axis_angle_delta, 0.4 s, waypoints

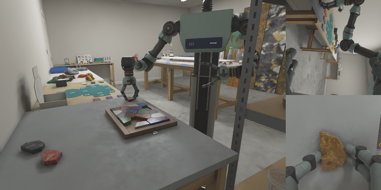R 419 -400 23, 0 0 -100, -79 62 0, 41, tips 0 -30 146, 12 28 147, -12 30 147. L 202 29 162, 0 -99 -15, -4 -15 99, 126, tips 0 75 145, 12 -74 147, -12 -74 147. Base. Camera 1301 170 328, -85 -46 -27, -47 88 -3

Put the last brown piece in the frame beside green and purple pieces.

right position: 0.1 0.0 1.3; gripper: 2.5; thumb: 0.0 1.2 -0.3; index: 0.0 -0.8 -0.2; middle: 0.0 -0.9 -0.2
left position: 0.0 0.0 0.0; rotation: -0.42 -0.91 0.02 0.1
base: 0.0 0.0 0.0
